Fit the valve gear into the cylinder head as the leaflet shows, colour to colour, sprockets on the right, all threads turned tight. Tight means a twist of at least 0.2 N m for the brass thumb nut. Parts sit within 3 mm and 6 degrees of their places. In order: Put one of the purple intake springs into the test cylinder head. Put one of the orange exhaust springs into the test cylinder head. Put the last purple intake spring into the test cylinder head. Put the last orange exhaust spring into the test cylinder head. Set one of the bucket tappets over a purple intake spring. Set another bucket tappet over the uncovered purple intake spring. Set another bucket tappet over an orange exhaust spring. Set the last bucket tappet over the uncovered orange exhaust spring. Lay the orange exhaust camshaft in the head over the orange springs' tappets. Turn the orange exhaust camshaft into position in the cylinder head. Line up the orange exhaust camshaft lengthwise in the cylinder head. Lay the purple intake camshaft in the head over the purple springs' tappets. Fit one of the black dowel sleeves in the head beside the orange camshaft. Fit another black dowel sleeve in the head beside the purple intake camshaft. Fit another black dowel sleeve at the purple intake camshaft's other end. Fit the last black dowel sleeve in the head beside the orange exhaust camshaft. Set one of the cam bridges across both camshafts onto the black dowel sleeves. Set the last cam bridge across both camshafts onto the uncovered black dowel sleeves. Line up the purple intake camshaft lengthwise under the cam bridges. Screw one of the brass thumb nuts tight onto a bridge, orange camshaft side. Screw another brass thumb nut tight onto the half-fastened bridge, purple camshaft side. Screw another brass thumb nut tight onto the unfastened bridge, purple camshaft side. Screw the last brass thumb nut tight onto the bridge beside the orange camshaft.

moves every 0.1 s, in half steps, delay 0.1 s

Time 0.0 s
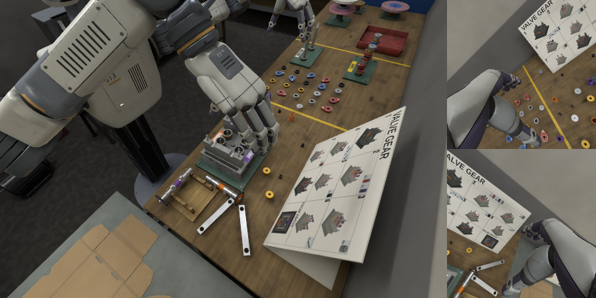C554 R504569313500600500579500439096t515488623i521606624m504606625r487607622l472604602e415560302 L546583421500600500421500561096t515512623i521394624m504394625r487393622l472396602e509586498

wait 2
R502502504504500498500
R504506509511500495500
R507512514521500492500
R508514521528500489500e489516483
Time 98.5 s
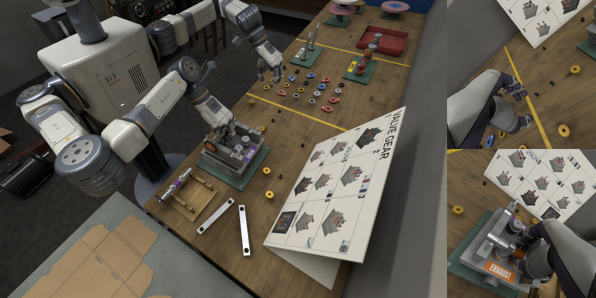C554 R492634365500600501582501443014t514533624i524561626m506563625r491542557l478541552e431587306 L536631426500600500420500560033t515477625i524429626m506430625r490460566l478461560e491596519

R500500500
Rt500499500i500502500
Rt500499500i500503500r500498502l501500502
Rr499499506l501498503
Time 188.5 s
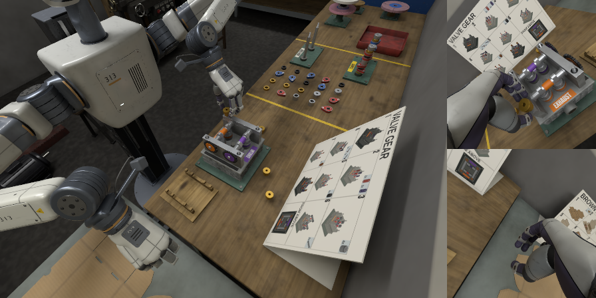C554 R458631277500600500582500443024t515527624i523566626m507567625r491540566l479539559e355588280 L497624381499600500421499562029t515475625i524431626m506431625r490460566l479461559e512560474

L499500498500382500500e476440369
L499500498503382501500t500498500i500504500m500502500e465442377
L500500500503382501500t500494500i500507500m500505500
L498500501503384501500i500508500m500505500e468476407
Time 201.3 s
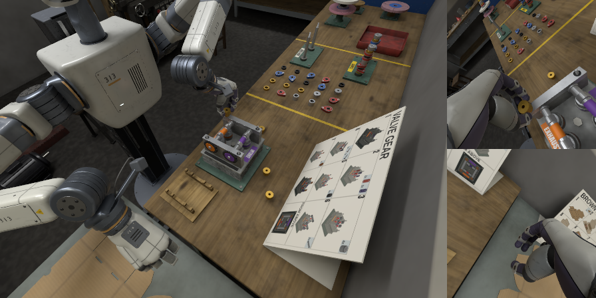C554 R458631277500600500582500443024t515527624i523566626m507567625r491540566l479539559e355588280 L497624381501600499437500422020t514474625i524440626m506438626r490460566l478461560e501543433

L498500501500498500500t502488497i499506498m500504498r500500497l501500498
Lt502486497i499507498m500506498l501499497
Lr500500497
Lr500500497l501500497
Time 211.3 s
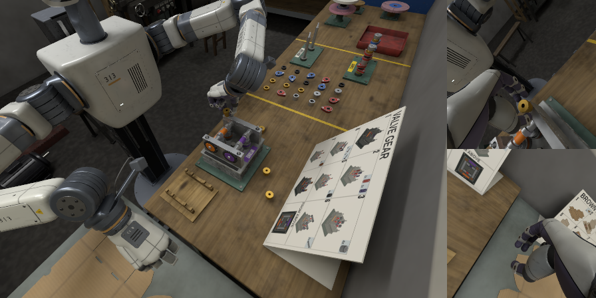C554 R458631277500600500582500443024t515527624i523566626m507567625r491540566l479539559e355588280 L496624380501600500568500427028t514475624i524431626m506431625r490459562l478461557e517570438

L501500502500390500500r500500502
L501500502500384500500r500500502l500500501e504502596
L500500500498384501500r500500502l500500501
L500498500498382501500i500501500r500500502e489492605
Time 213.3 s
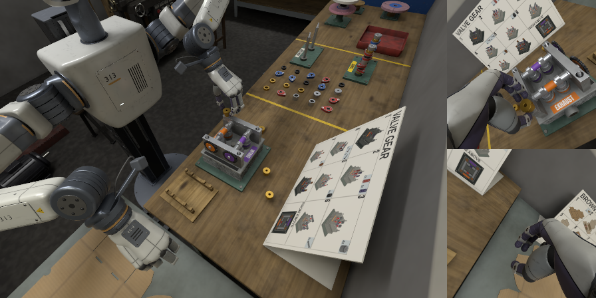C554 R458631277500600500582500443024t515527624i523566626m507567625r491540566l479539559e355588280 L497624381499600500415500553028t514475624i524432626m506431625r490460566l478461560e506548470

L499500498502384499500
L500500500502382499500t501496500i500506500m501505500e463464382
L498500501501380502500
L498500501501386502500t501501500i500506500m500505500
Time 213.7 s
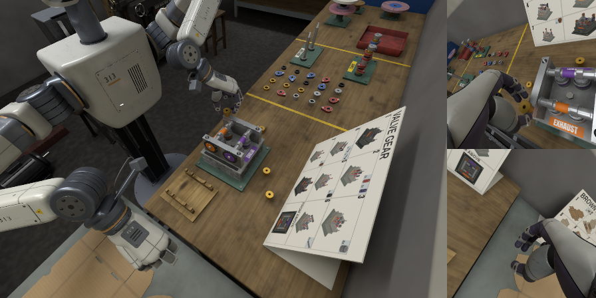C554 R458631277500600500582500443024t515527624i523566626m507567625r491540566l479539559e355588280 L497624381500600499403500474025t514474624i524435626m506434626r490460566l478461560e500539446

L500502500501402502500i500506500m500506500e484500435
L500502500501432502500i500506500m500506500
L500500500501486502500t500499500i500502499m500501499
L498500501500538500500t500495499i499502498m500502498r500500499
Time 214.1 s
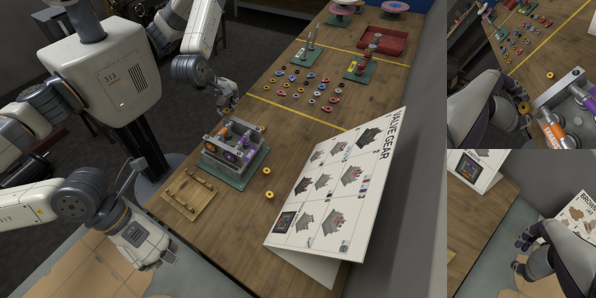C554 R458631277500600500582500443024t515527624i523566626m507567625r491540566l479539559e355587280 L497624381500600500434500425021t515475624i524441626m507438626r490460566l478461560e496538432

L498500501500580500500t500490498i499504498m499504497r500500497l501500497
L498500501500600500500t501488497i499506498m499505498
L500500500500608500500t500491498r500500497e521508583
L500500500500608500500t499490498r500500497l501500497
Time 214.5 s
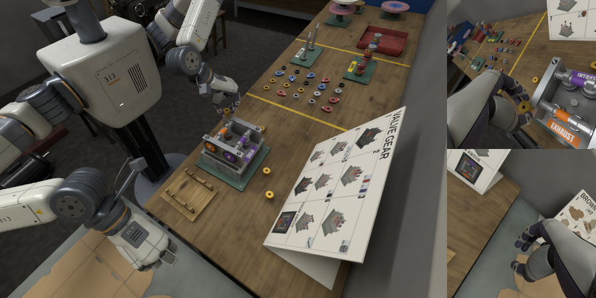C554 R458631277500600500582500443024t515527624i523566626m507567625r491540566l479539559e355588280 L497624380500600500404500471018t516473624i524440625m506439625r490460563l479461557e498538440

L499498503500608500500
L499500503500608500500r500500497e534548619
L500500504500610500500r500499497l500500498
L500500504500610500500e523570620
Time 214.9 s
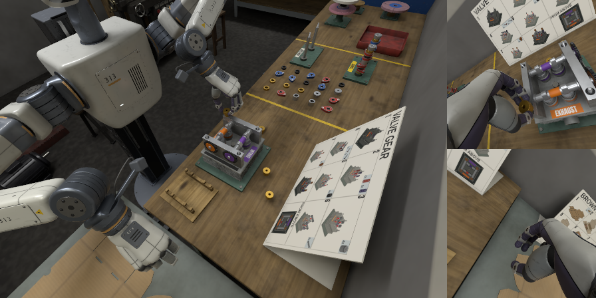C554 R458631277500600500582500443024t515527624i523566626m507567625r491540566l479539559e355588280 L496624380500600500411500545017t517472624i524440625m506439625r490460560l479461555e504544461

L502500504500602500500
L502500504500594500500t496492498i498508498r500499498l500499498
L502500504498588501500
L504500503498586501500e516570541
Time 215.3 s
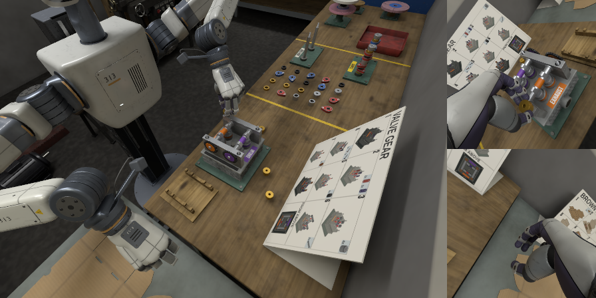C554 R458631277500600500582500443024t515527624i523566626m507567625r491540566l479539559e355588280 L496624380500600501462499592017t518471624i524439626m506439625r490459557l479460552e508558480

L504500503498584501500t495493498i498509497r500499499l500499499
L502500504501588502500
L499500503501588502500
L497502504501594502500i499510497m501502499r499499499l500499500
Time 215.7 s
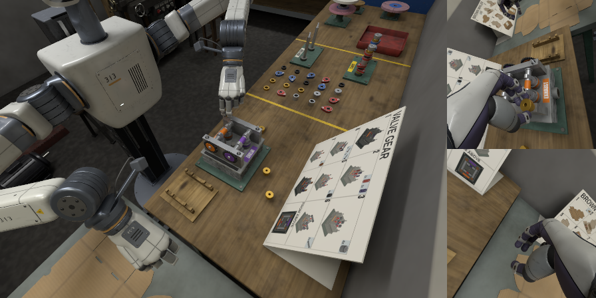C554 R458631277500600500582500443024t515527624i523566626m507567625r491540566l479539559e355588280 L497624380500600501520499598017t514471624i524436626m505441625r490458556l478459551e512569485

L498502505501602502500i498512496
L498502505501608502500t500494499i499511497
L496502506501612502500i498511497m501500500e527518418
L495500509501610502500t501496499
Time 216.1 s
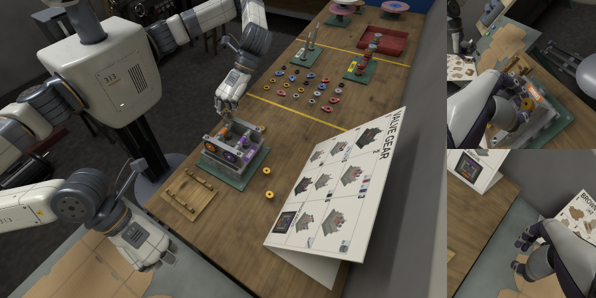C554 R458631276500600500582500443024t515527624i523566626m507567625r491540566l479539559e355588280 L497624379501600500579499561015t513469623i524436627m506441624r490457556l478458551e517576475

L497500508501610502500e515504404
L500500509501610502500i498515495
L501502506503610501500t501494498i498514495m500503499e503500401
L504502503503600501500i499512496m500505499
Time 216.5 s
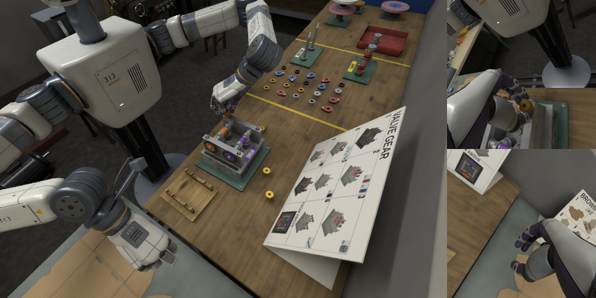C554 R458631277500600500582500443024t515527624i523566626m507567625r491540566l479539559e355588280 L496624380500600499599499490018t514471624i524438626m507438625r490457556l478458551e521578457

L504500500503584501500i499510497
L504500500503556501500t498493498i499509497e494494456
hold
hold
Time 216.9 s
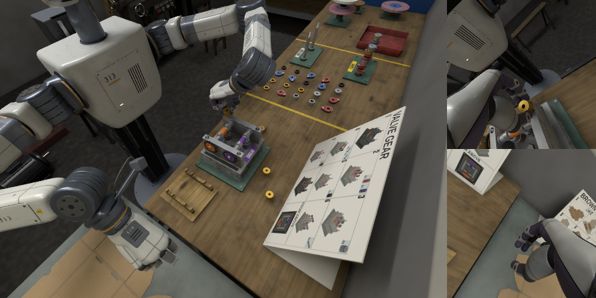C554 R458631277500600500582500443024t515527624i523566626m507567625r491540566l479539559e355588280 L496624381500600500582500443017t517471624i524440625m507438626r490457556l478458551e520578443

L504500500500502500500t496493498
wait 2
Lt497495499i499506498m500503498
Lt499499500i500502500m500501500
Lt500501500i500499500m500499500
Lt500503500i500497500m500497500
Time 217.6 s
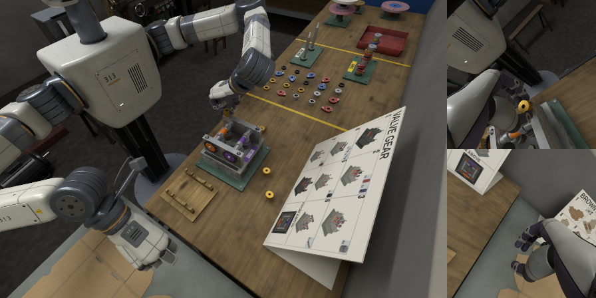C554 R458631277500600500582500443024t515527624i523566626m507567625r491540566l479539559e355588280 L496624381500600500581500442019t517472624i525439626m506437626r490457556l478458551e520577442

Lt500503500
Lt500502500
Lt500498500i500499500
hold
L500500500500494500500
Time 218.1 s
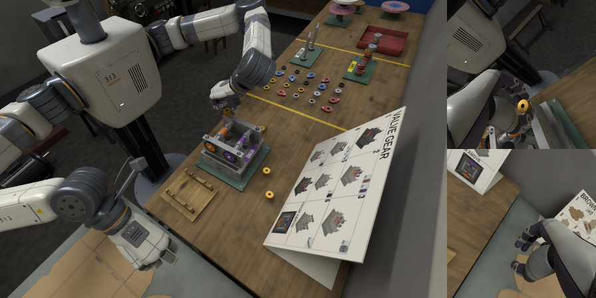C554 R458631277500600500582500443024t515527624i523566626m507567625r491540566l479539559e355588280 L497624381500600500581500442024t517474624i525437626m506434626r490457556l478458551e520577442

L500502500500474500500
L500502500500450500500
L500500500500426500500
L501500502500410500500e502498577
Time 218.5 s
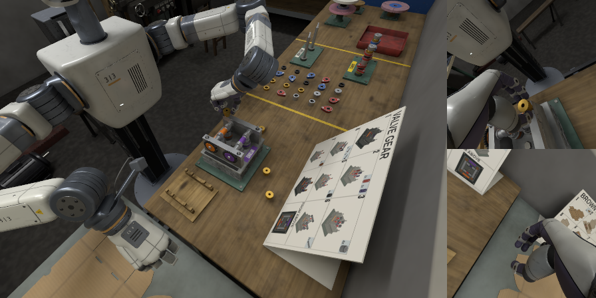C554 R458631277500600500582500443024t515527624i523566626m507567625r491540566l479539559e355588280 L496624380500600501590500457022t517472624i525436626m506434626r490457556l478458551e520578446

L501500502498402501500
L501500502497400499500e492494593
L500500500499400498500
L502498499500400500500e481488589
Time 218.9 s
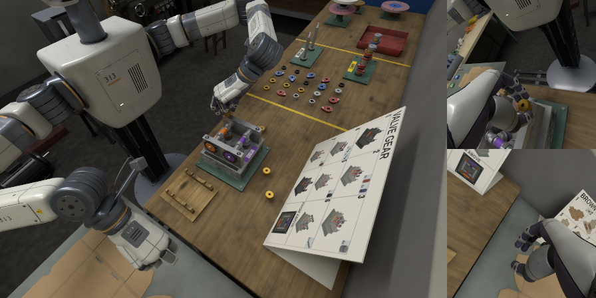C554 R458631277500600500582500443024t515527624i523566626m507567625r491540566l479539559e355588280 L496624381500600501598500521022t517472624i525436626m506434626r490457556l478458551e520578462

L502500499498402501500
L500500500498402501500
L501500502500404500500i499502499e473478562
L500498500500406500500
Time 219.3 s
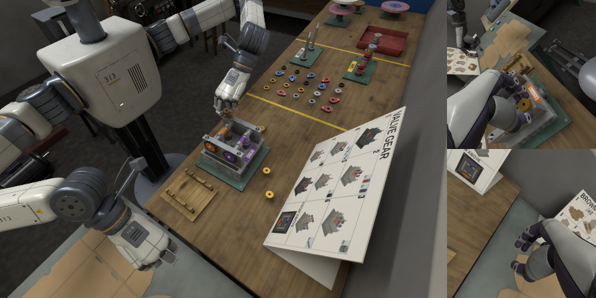C554 R458631277500600500582500443024t515527624i523566626m507567625r491540566l479539559e355588280 L496624381500600501561500579023t517472624i525435626m506434626r490457556l478458551e516576479

L500498500499418498500i499503499
L500500500497436499500
L502502499498462501500
L502504499i499503499e496488500
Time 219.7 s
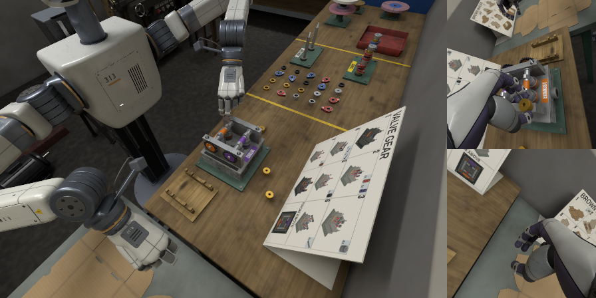C554 R458631277500600500582500443024t515527624i523566626m507567625r491540566l479539559e355588280 L496624381500600500508500600022t517472624i524435625m506434626r490457556l478458551e512570486

hold
hold
hold
Lt498497500i500499500m500507499r501503510l501503509
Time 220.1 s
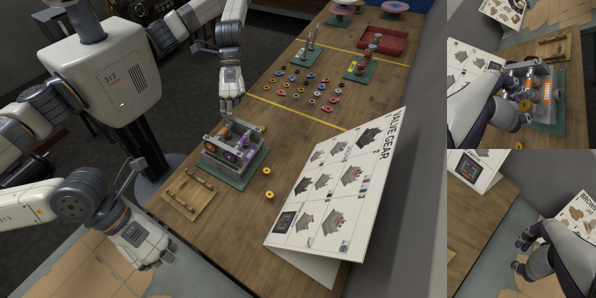C554 R458631277500600500582500443024t515527624i523566626m507567625r491540566l479539559e355588280 L496624380500600500501500600022t517472624i524436625m506434626r490457556l478458551e511569486

hold
Lt498500501
Lt500490498i499505499m500505498r500500502l500500501
Lt502480493i498510497m499510495r500500497l501500497
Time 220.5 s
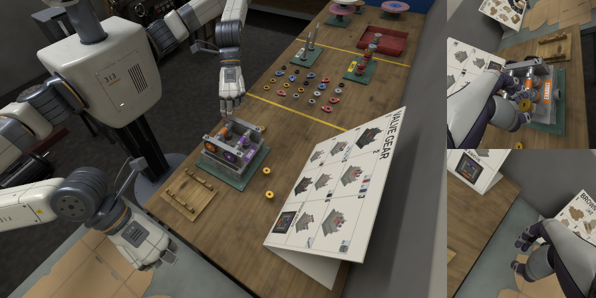C554 R458631277500600500582500443024t515527624i523566626m507567625r491540566l479539559e355588280 L496624380500600500502500600020t516472624i524435625m506438626r491460565l479461559e511569486

Lt503475491i498511497m499512494
L501500502500512500500l501499497
L500498500500534500500t503476491i498513496m500513494r500500497l501499497
L500500500500560500500e517534485
